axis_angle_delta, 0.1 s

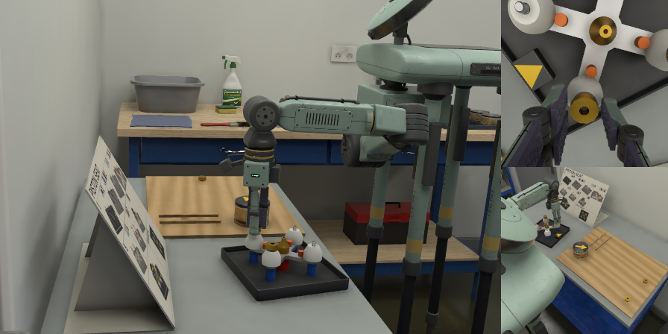R 615 386 955, 0 0 -100, 33 94 0, 31. Base. Camera 874 1636 1415, -18 -95 -25, -98 18 5

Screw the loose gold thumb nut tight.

position: 0.0 0.0 0.0; rotation: 0.00 0.00 1.00 3.0; gripper: 1.8
base: 0.0 0.0 0.0
